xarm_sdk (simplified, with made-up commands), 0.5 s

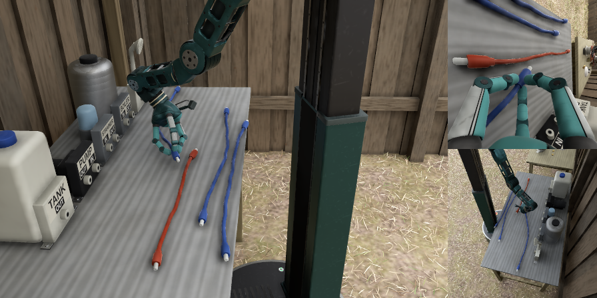R 297 -153 54, -8 75 -66, 77 46 43, 13, tips 0 -16 150, 11 6 149, -14 8 151. Base. Camera 343 983 686, -15 -86 -49, -98 19 -3
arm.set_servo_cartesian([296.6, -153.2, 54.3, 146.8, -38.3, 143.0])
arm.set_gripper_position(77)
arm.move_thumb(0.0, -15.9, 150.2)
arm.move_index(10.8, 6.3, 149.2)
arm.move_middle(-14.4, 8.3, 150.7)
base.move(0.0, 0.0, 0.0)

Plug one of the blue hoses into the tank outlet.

arm.set_servo_cartesian([348.0, -127.5, 76.3, 130.0, -40.5, 139.8])
arm.set_gripper_position(0)
arm.move_thumb(0.0, -10.9, 148.2)
arm.move_index(13.8, 6.3, 150.2)
arm.move_middle(-10.4, 0.3, 146.7)
